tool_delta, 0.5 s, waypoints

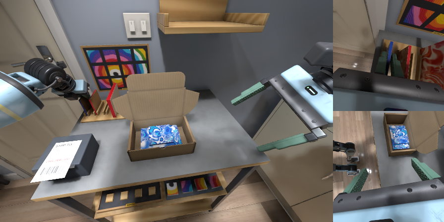R 193 196 198, -62 77 14, -17 -31 94, 110. L -385 310 482, -9 79 60, 99 1 14, 12. Base. Camera 1193, 0 64 77, 100 0 0

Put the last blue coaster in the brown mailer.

R500500500500500500500 L501500498500500500492
